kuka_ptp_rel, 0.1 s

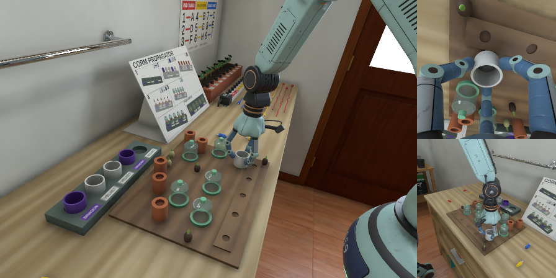R joints 31 36 114 11 24 -115, 376 -236 45, 3 0 -100, 27 96 1, 41, tips 0 -28 146, 25 14 146, -25 15 146. Torso joints 292. Base. Camera 279 454 481, 26 -83 -49, -93 -35 11

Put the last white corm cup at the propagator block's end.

PTP_REL {A1 0.10, A2 -1.83, A3 0.13, A4 -0.59, A5 1.69, A6 0.57}
GRIP(25.7)
SET_middle({middle_x -1.0, middle_y 0.5, middle_z 0.4})
